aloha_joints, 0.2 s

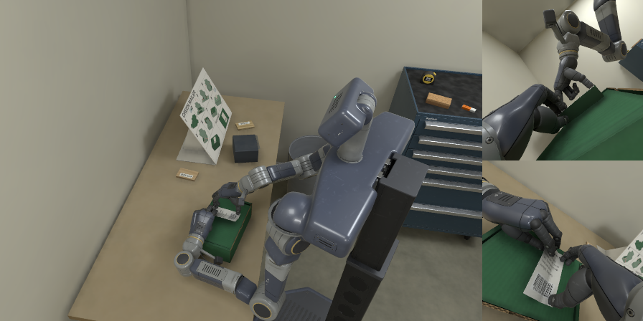R joints 19 37 -79 108 6 -91 57, 421 16 92, 2 1 -100, 99 17 2, 72, tips 15 3 125, 24 90 125, 6 90 125, -9 40 66, -21 39 60. L joints 62 13 -56 76 109 -82 -104, 446 74 100, 30 -82 -49, -6 50 -86, 0, tips 13 -41 124, 22 -52 124, 4 -51 125, -10 -43 56, -22 -42 51. Torso joints 597. Base. Camera -141 816 1241, 39 -62 -68, -83 -55 2
[1.078, 0.228, -0.984, 1.322, 1.906, -1.436, -1.818, 0.00, 0.013, -0.041, 0.124, 0.022, -0.052, 0.124, 0.004, -0.051, 0.125, -0.010, -0.043, 0.056, -0.022, -0.042, 0.051, 0.331, 0.649, -1.381, 1.886, 0.098, -1.597, 1.003, 0.75, 0.015, 0.003, 0.125, 0.024, 0.090, 0.125, 0.006, 0.090, 0.125, -0.009, 0.040, 0.066, -0.021, 0.039, 0.060, 0.597, 0.000, 0.000, 0.000]

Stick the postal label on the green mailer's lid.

[1.077, 0.231, -0.983, 1.321, 1.908, -1.435, -1.816, 0.00, 0.013, -0.055, 0.119, 0.021, -0.047, 0.122, 0.005, -0.042, 0.120, -0.010, -0.043, 0.055, -0.021, -0.041, 0.052, 0.329, 0.649, -1.378, 1.871, 0.111, -1.598, 0.999, 0.76, 0.015, 0.003, 0.125, 0.024, 0.090, 0.125, 0.007, 0.091, 0.126, -0.009, 0.040, 0.066, -0.021, 0.040, 0.060, 0.597, 0.000, 0.000, 0.000]
